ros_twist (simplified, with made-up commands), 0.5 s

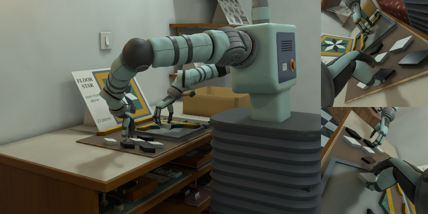R 406 59 69, 0 1 -100, 53 85 1, 27, tips 13 20 104, 20 59 105, 5 59 105. L 433 269 51, 0 0 -100, -26 97 0, 41, tips 13 -12 105, 19 -66 105, 5 -66 105. Base. Camera -441 1390 423, 54 -83 -18, -84 -54 0

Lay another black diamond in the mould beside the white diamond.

right_twist: {linear: {x: 0.093, y: -0.139, z: -0.004}, angular: {x: 0.00, y: 0.00, z: -0.41}}
right_gripper: {position: 0.012}
right_thumb: {thumb_x: 0.000, thumb_y: 0.000, thumb_z: 0.000}
right_index: {index_x: 0.000, index_y: 0.000, index_z: 0.000}
right_middle: {middle_x: 0.000, middle_y: 0.000, middle_z: 0.000}
left_twist: {linear: {x: 0.000, y: -0.001, z: 0.000}, angular: {x: 0.00, y: 0.00, z: 0.00}}
left_gripper: {position: 0.041}
left_thumb: {thumb_x: 0.000, thumb_y: 0.000, thumb_z: 0.000}
left_index: {index_x: 0.000, index_y: 0.000, index_z: 0.000}
left_middle: {middle_x: 0.000, middle_y: 0.000, middle_z: 0.000}
cmd_vel: {linear: {x: 0.000, y: 0.000}, angular: {z: 0.000}}
